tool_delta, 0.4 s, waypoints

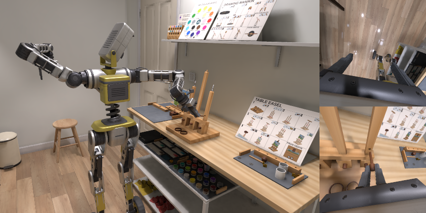R 247 446 1300, 67 73 11, 56 -41 -71, 15. L -786 283 1582, 0 100 0, 84 0 54, 110. Base. Camera 612, 1 29 96, 100 -3 0

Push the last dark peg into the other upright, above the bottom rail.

R507500502499500499486
